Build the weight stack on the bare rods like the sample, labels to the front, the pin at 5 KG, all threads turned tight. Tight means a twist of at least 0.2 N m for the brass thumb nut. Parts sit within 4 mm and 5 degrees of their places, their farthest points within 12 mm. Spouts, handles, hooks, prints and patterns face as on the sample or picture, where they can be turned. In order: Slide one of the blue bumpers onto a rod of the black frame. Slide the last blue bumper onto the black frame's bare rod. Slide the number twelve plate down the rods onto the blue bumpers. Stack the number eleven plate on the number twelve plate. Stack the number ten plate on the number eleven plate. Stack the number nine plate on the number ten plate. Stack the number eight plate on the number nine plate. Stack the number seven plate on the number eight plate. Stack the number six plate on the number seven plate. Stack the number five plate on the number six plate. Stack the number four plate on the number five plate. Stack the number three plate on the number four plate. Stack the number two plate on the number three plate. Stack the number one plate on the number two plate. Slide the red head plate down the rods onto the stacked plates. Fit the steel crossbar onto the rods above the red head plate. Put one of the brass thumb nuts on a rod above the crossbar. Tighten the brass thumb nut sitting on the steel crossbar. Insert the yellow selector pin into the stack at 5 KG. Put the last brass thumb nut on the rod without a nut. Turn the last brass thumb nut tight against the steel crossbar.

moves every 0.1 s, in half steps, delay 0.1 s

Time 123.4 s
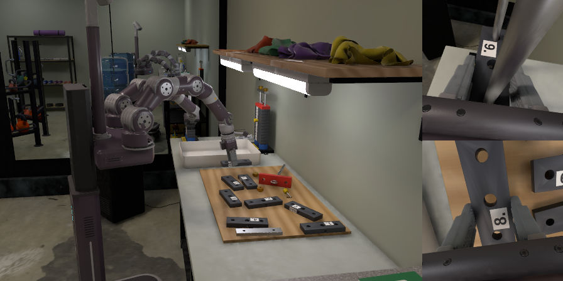C515 R529647692520598504522500402050e476545655 L469632851489550586599500513050e436567755

L500504494
hold
hold
hold
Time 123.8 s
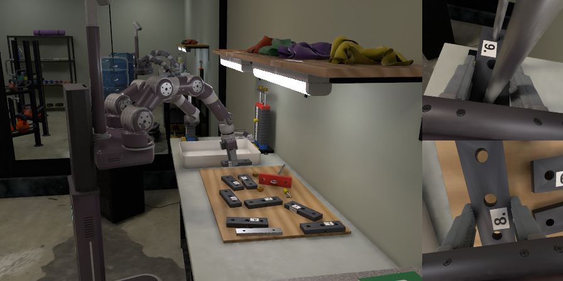C515 R529646692520598505522500402050e476545655 L469633851489549586599500513050e436568755

L500496496498502499515
hold
hold
R498492499 L497498492
R498490499 L498492473
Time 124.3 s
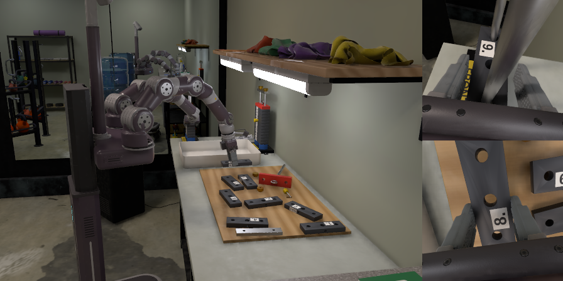C515 R529646692520598505522500402050e476546655 L469633850490550586599499512065e436568755

L501486449
L504476415
L504468387500500500519
R499490497 L487464374502500501500
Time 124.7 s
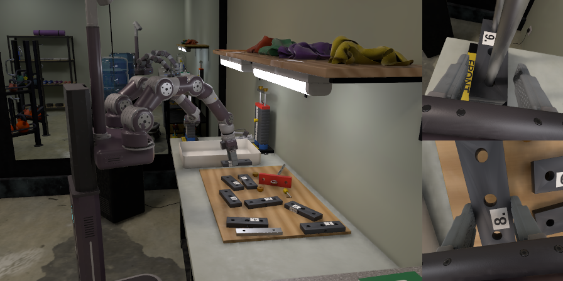C515 R529646692520598505522500402050e476545655 L471629838491550586599499511065e437556747

R498490499501502498500 L467464373506502502500
L450462377506504502500
L441462378506506502500
L441464378507506503500
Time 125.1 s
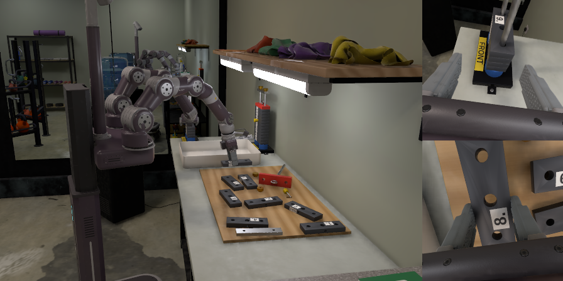C515 R529646692520598504521500402050e476546655 L464622812493547588600499508084e431540731

R499490497 L444464376509506504500
L449466374511508504500
L454468372514510503500
L466470370514510501500
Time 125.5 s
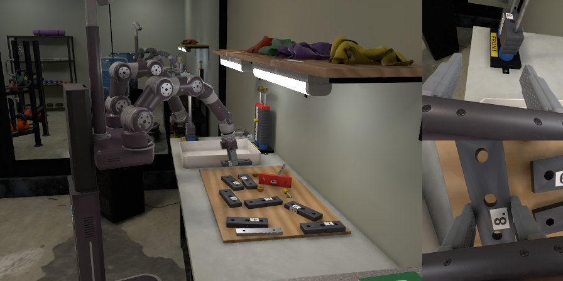C515 R529646692520598504521500402050e476546655 L454615785499540592600501501084e424531715

R500488500503502499500 L481474370517512500500
R508474507504512500500 L508482372517514500500
R517456517508526501500 L537490375517514500500
R529428531514548503500 L561500380515514500500
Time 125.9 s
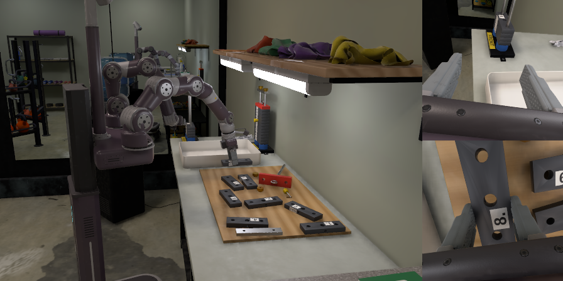C515 R530643693520598505515502401050e476545655 L454611758508529595600501491084e425531698

R536410538519570507500 L576508386513512499500
R534408539522588511500 L584514391510510497500
R522422532523598513500 L588516393508510497500
R507440524523602513500 L587518395507510498500
